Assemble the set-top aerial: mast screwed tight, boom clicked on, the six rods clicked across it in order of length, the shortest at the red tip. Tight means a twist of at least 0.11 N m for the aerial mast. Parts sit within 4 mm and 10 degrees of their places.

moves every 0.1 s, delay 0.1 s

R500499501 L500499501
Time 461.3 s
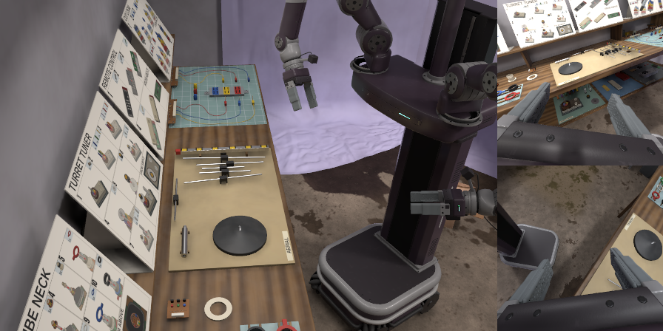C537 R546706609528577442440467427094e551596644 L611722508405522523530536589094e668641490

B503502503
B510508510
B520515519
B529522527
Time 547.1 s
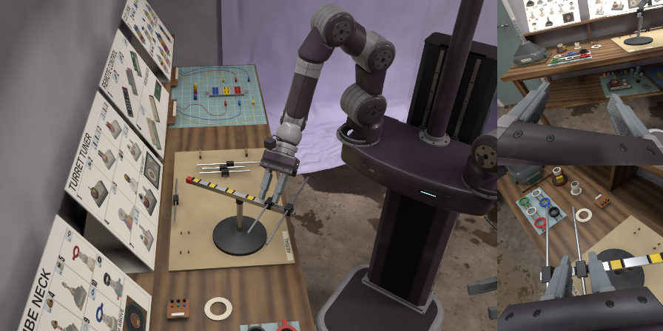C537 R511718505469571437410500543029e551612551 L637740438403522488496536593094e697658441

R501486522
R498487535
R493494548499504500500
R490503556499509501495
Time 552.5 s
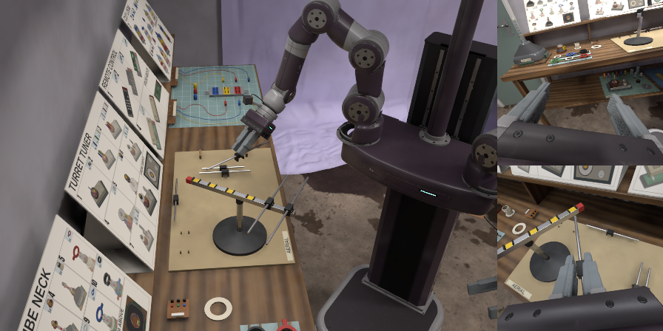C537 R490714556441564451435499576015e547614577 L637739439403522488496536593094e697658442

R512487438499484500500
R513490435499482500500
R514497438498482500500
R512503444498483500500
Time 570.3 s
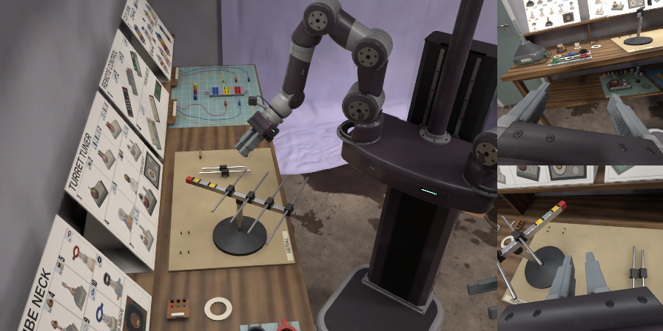C537 R491719566429562466460504592021e548617579 L637740439403522488496536593094e696658442

R502536551504520501500
R498540542503515499500
R494541530501509498500
R492535518500504497500
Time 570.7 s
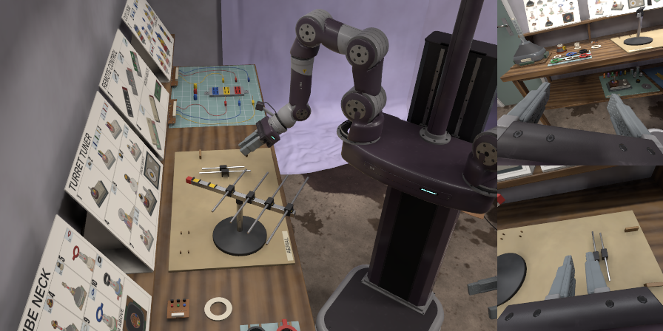C537 R492734588421560490487499599021e544631589 L637740439403522488496536593094e696658442

R492525509
R495515503500501499500
R499506500
R500501500
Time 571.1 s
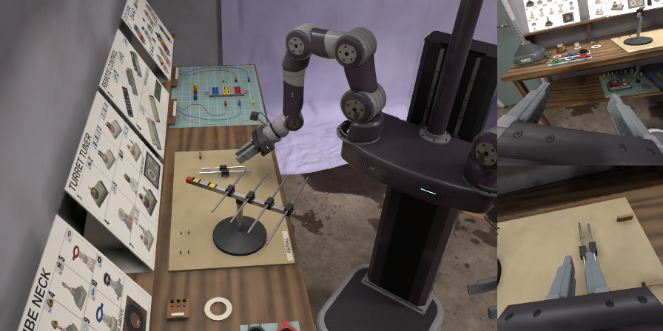C537 R488746593422562492490500600021e539641594 L637740439403522488496536593094e696658442

hold
hold
R496503500500500499500
R491508501500500498500e497506495 Le500500499
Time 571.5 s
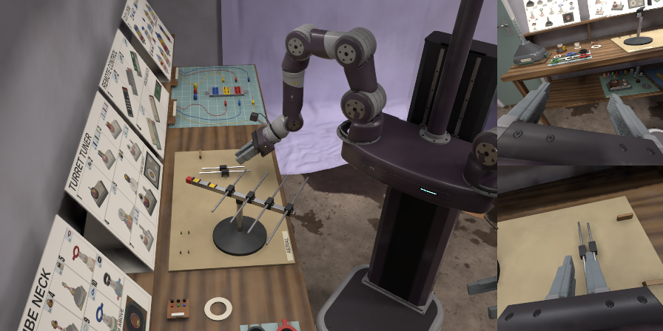C537 R488746593422563493490500600021e539642594 L637740439403522488496536593094e696658442

R487513501500500497500
R485515500500500497500
R486514501501500498500
R489512500
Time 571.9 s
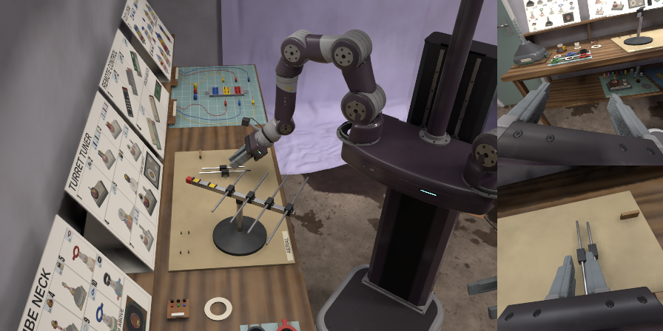C537 R482752593425566492490500600021e536646592 L637740439403522488496536593094e697658442

R493509499
R495507499
R497505500
hold
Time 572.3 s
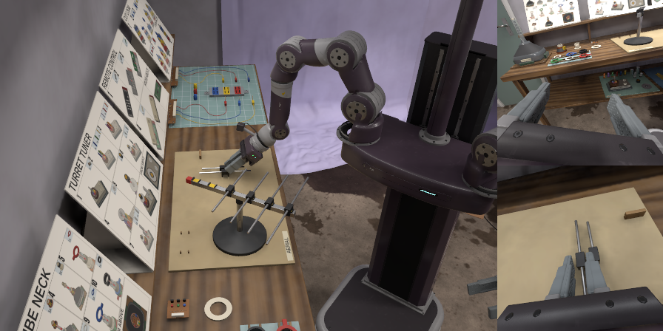C537 R479757593425566493490500600021e532651592 L637740439403522488496536593094e697658442

hold
R500499500500500500479
hold
hold
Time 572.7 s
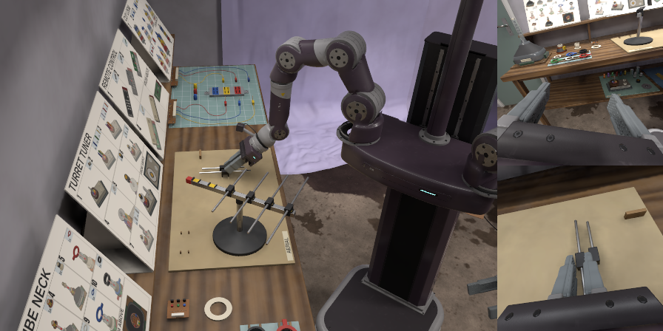C537 R479757592425566493490500600015e532651592 L637740439403522488496536593094e697658442

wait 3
R500500498
R500500496
R501499495
R501499495
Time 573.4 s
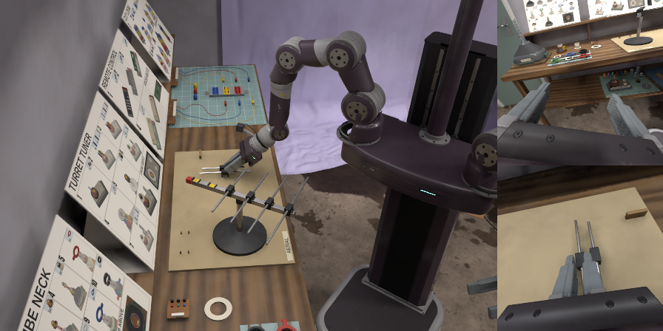C537 R479757592425566493490500600015e532651591 L637740439403522488496536593094e697658442

hold
R500500499500500500510
R500500500500500500509
hold
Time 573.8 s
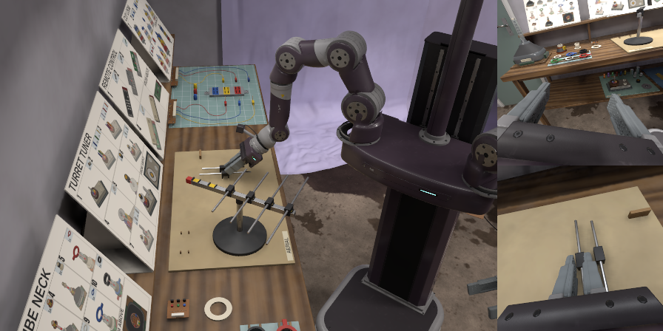C537 R479757590425566493490500600015e532650590 L637740439403522488496536593094e697658442

hold
hold
hold
R496499500
R493499499
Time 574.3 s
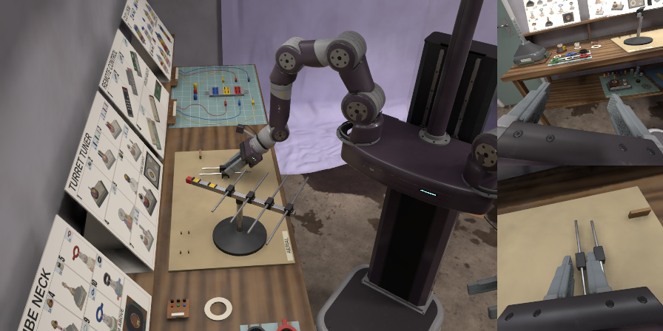C537 R479757590425566493490500600024e532650590 L637740439403522488496536593094e697658442

R493500499
R493500499
hold
R499499500
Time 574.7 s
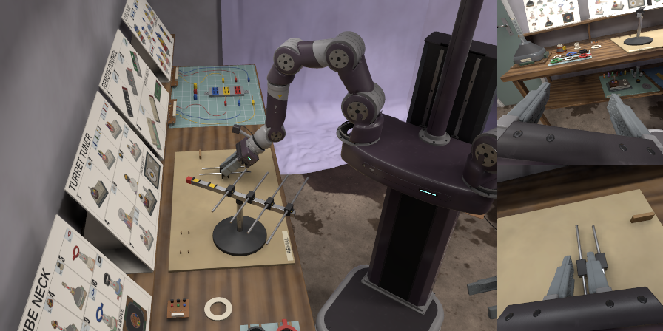C537 R476757590425566493490500600024e530651589 L637740439403522488496536593094e697658442

hold
R500499500500500501476
hold
hold
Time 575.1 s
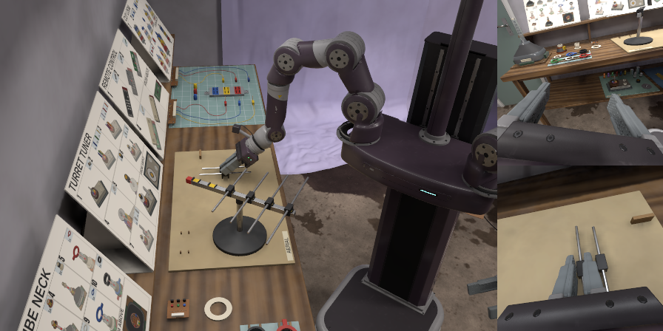C537 R475756590425565493490500600015e530651589 L637740439403522488496536593094e697658442

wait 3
R501494500
R502486500500499500500
R502473496500494500500e517477496 Le500500499
R501461490499489500500
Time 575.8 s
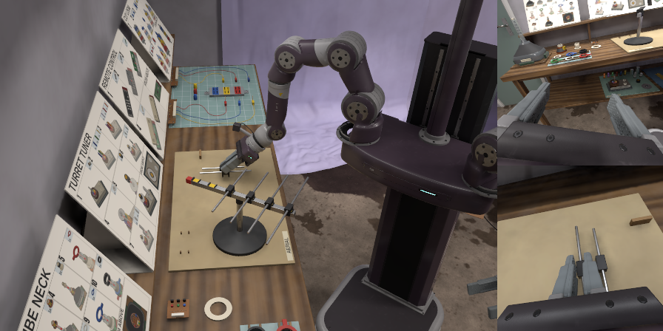C537 R476754590425565493490500599015e532648589 L637740439403522488496536593094e697658442

R499454480499483500500
R497451470499479500500
R495452460499477500500
R494455452499476500500
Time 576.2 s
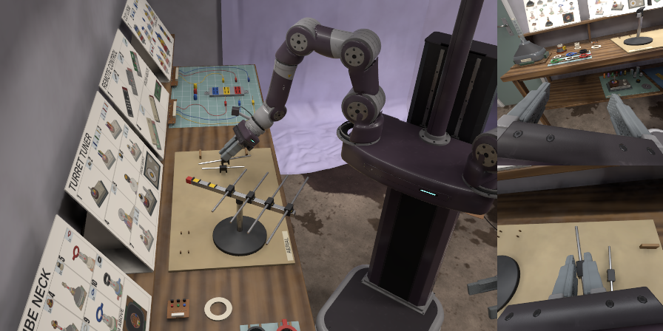C537 R476734581428565476468500595015e539632585 L637740439403522488496536593094e697659441

R494458445499476500500
R494463440499477500500
R494471438499477500500
R495479438498477500500
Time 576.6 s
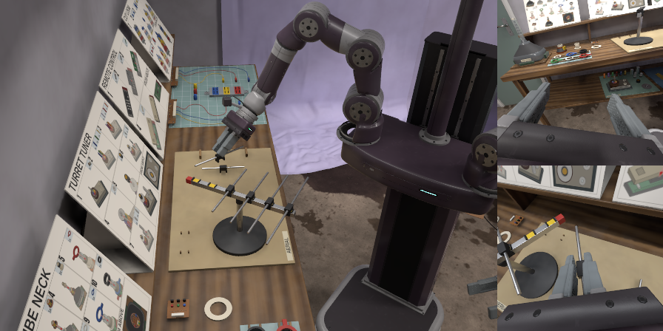C537 R474716558441566453438500578015e542619575 L637740439403522488496536593094e697658441

R495489441498477500500
R496497447499478500500
R497503460499483500500
R499505475499488501500
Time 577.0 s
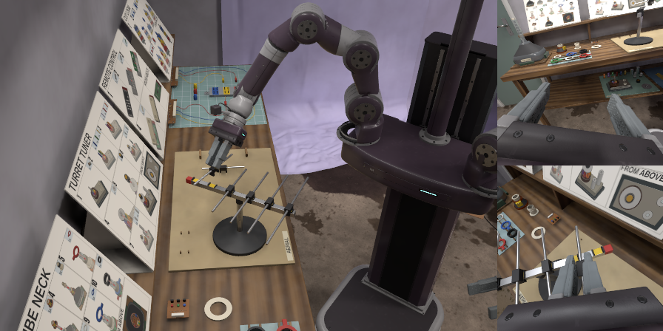C537 R472711532460566436415500553015e536618566 L637740439403522488496536593094e697658441

R500503488
R500500497499498500500
hold
hold
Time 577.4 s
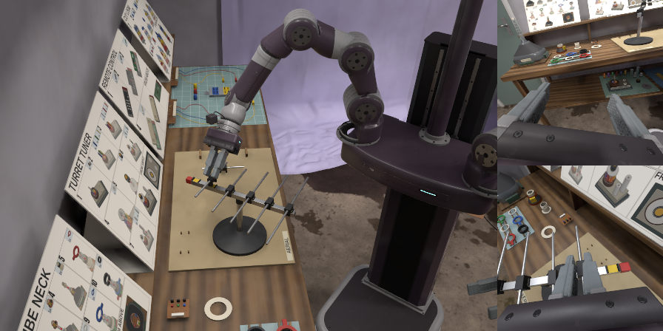C537 R471712525467565431410500543015e533620564 L637740439403522488496536593094e697658441

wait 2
R501501500
R501503501500500501500
R501505501
R500505501
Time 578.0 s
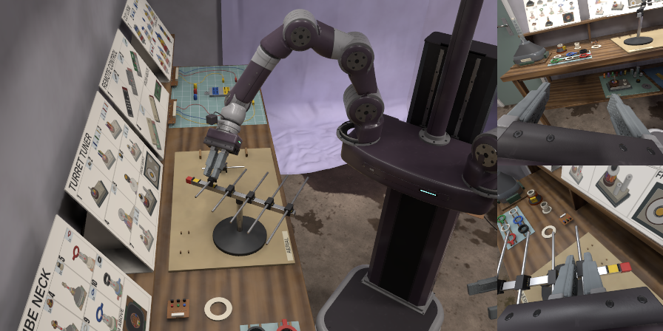C537 R471713525467565431410500543015e532621564 L637740439403522488496536593094e697658441

R500505501
R500505501
R501505501
R501505500
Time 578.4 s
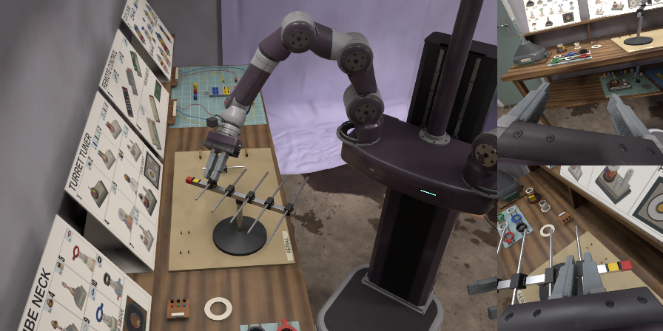C537 R471716525467565431410500543015e531623564 L637740439403522488496536593094e697658441

R500505500
R500505500
R501506500
R501509500
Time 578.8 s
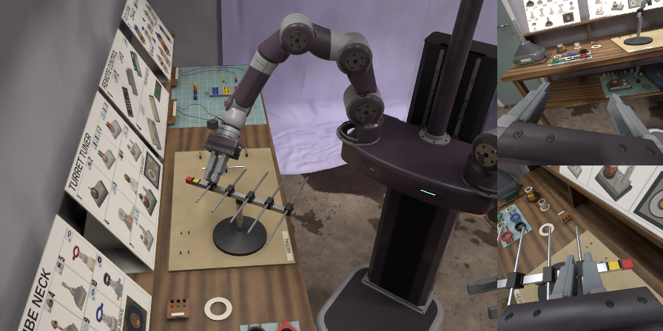C537 R471717525466564431410499543015e530624564 L637740439403522488496536593094e697658441

R501511500501500499500
R499500500500500500500
R500499499501500499500
hold
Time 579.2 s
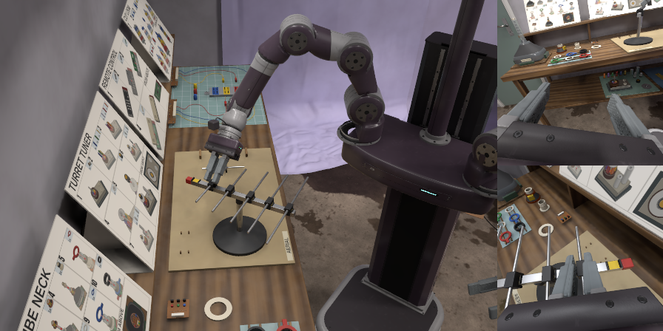C537 R471718525465564431410498544015e530624565 L637740439403522488496536593094e697659441

hold
hold
hold
R500498500500500499500
R500497500
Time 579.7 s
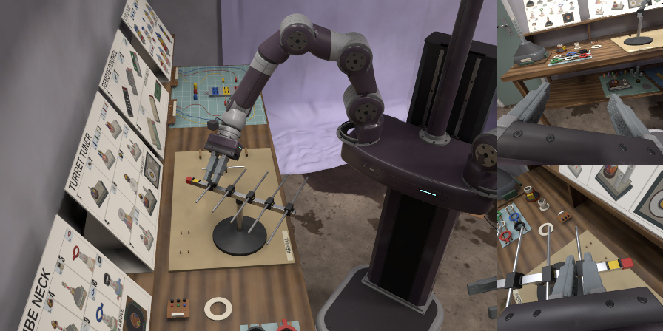C537 R471718525466564432410499543015e530624564 L637740439403522488496536593094e697658441

hold
hold
R501499501500500500500
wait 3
R500499500500500500514
hold
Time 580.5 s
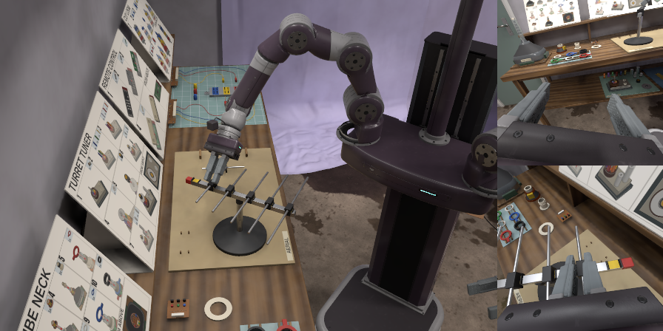C537 R471718525467565432410499543015e530624564 L637740439403522488496536593094e697658441

hold
R501500501
R501498502
R502492504
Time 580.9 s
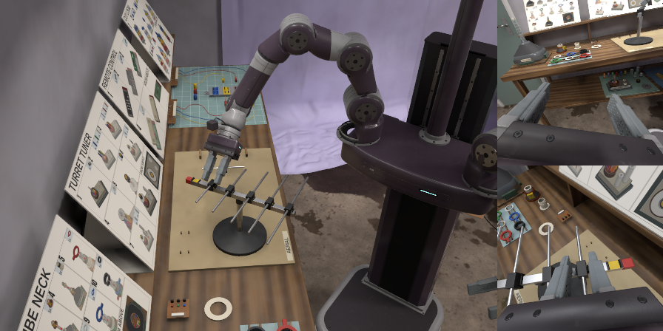C537 R471717525467565432410499543029e530624564 L637740439403522488496536593094e697658441

R505487510
R510484523499500500500
R514487535499501500500
R516496543500504500500
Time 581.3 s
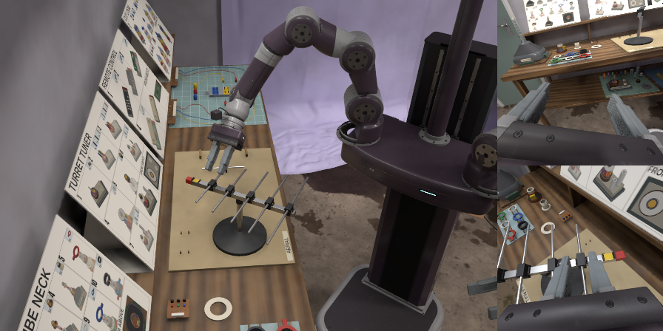C537 R474712532466565432410499544029e534620567 L637740438403522488496536593094e697658441

R517505547500508500500
R516512549500513499500
R514516550500518499500
R514520553501522499500
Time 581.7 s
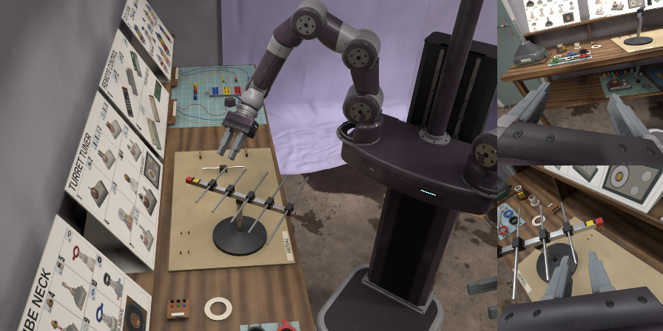C537 R481715553456564438418499558029e540618577 L637740439403522488496536593094e697658441

R514523553501523499500
R512525551501523499500
R509528549501523498500
R506531548501524498500
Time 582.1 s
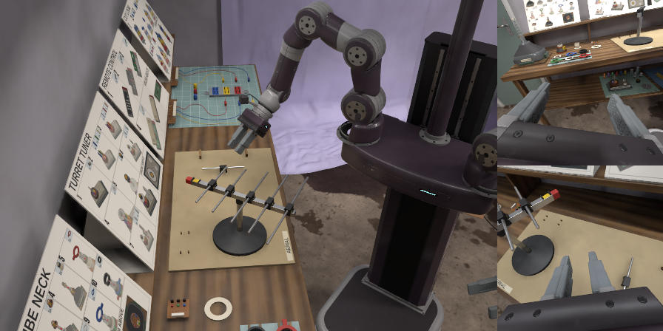C537 R487725576438565456442500582029e544623587 L637740439403522488496536593094e697658441

R502533545501526499500
R497537540501528499500
R494536532502526499500
R494527520502519499500
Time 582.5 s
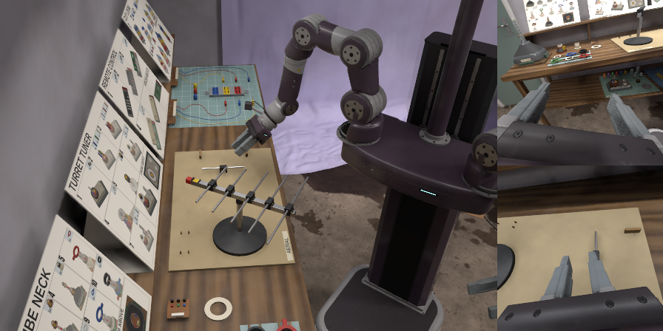C537 R486740595427566482477501597029e544634594 L637740439403522488496536593094e697658441

R496515510501511499500
R499506504501505499500
hold
hold
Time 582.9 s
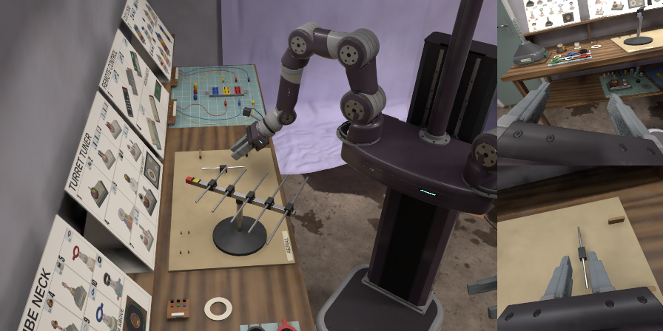C537 R485746599426566493491500600029e541640594 L637740439403522488496536593094e697658441

hold
R495504500
R489508500
R484512499
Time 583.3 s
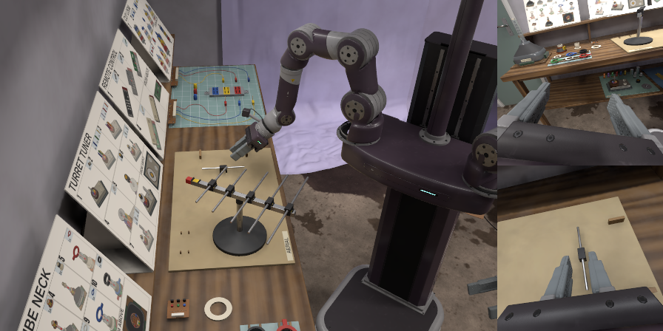C537 R483747599426567493491500600029e541641593 L637740439403522488496536593094e697658441

R482515499
R483516499
R485515500
R490511500
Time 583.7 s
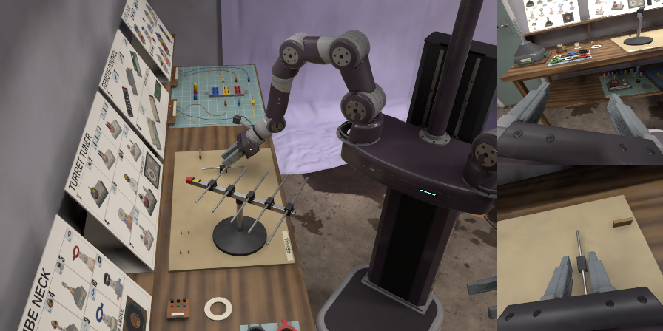C537 R476754598426567493491500600029e535648593 L637740439403522488496536593094e697658441

R494508500
R497503500
hold
R500499500
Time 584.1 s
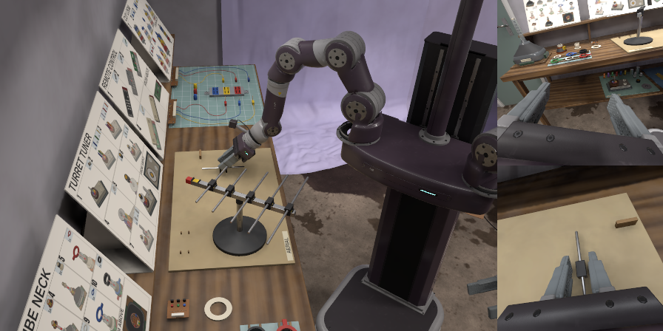C537 R473757598426567493491500600029e532652593 L637740439403522488496536593094e697658441

R500500500
R500500500500500500471
hold
hold
hold
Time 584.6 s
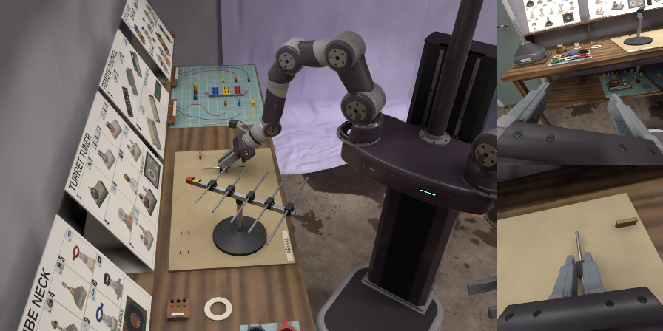C537 R473757598426567493491500600015e532652593 L637740439403522488496536593094e697658441

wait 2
R501495500
R501488499
R501475495500499500500
R499463490500498500500
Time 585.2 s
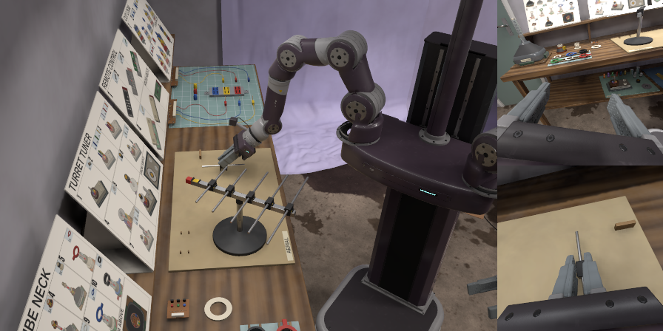C537 R473753598426567494491500600015e533650592 L637740439403522488496536593094e697658441

R496459480500494500500
R493459471500488500500
R490460462499482500500
R488462456499477500500
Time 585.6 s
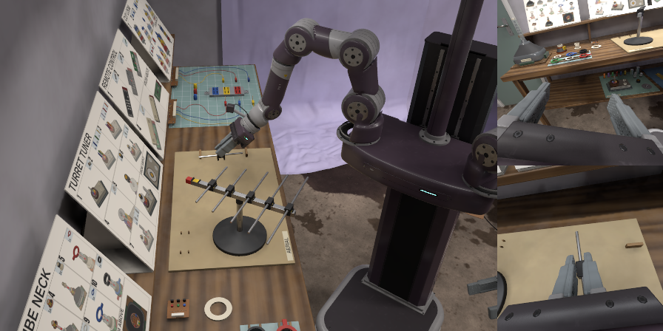C537 R471735587427567485479499598015e537635586 L637740439403522488496536593094e697658441

R488466454499476499500
R489469453499477500500
R488471450499476500500
R488473447499475500500
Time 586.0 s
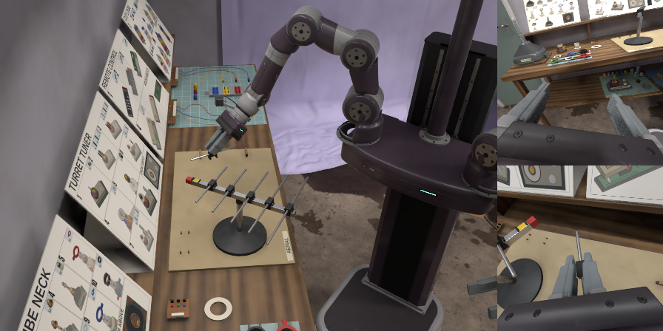C537 R466720566437567461447499585015e538624579 L637740439403522488496536593094e697658441

R489477448499475500500
R489481450499475500500
R489489451499475500500
R490496455499478500500
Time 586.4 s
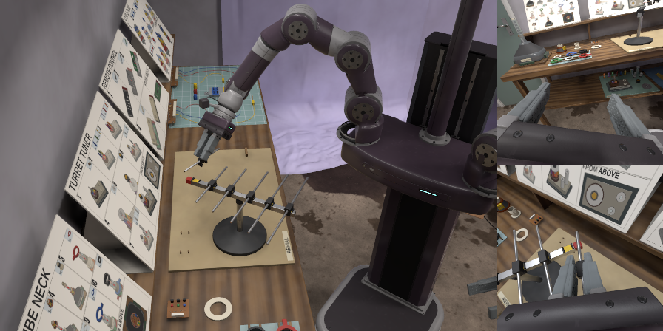C537 R461711544456568441420500560015e533620572 L637740439403522488496536593094e697658441

R493501467499486500500
R496504480499493501500
R498502492
R500500498500499500500
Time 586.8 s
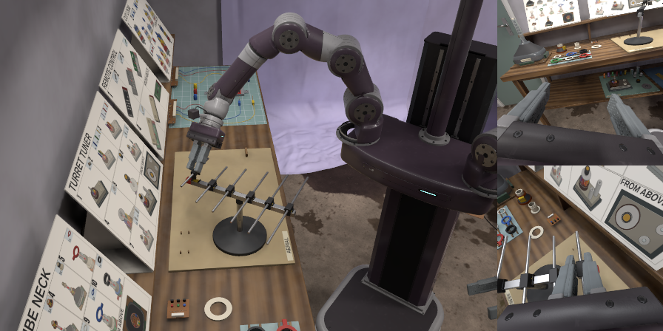C537 R459712531468567433410500544015e526624567 L637740438403522488496536593094e697658441

hold
hold
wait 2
R501499502
hold
